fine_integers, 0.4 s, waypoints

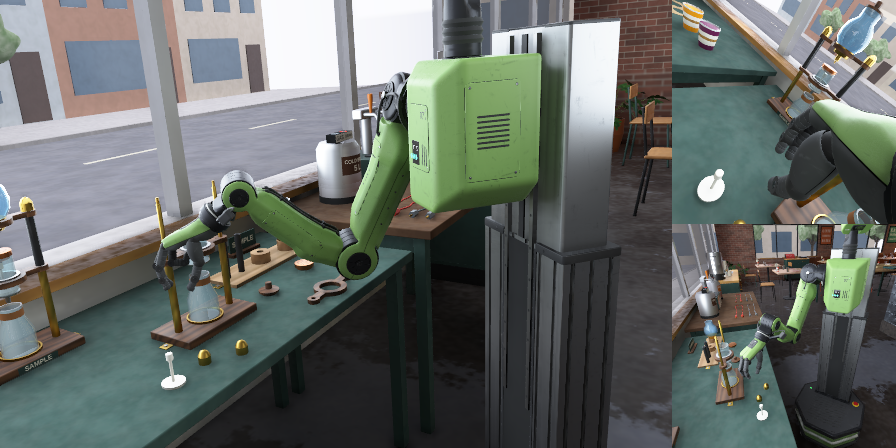R 560 -224 187, 17 3 -98, 94 -29 16, 30, tips 15 24 125, 24 69 125, 6 69 125, -10 40 66. Base. Camera 488 890 595, -22 -94 -28, -97 24 -7
55989,-22375,18740,24506,18147,2393,3023,1496,2408,12463,2363,6921,12534,637,6940,12540,-1034,4027,6598,0,0,0

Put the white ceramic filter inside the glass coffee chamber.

59208,-16612,10318,21763,21051,1647,3022,1498,2416,12465,2361,6867,12532,633,6892,12556,-1036,4027,6587,2,0,3
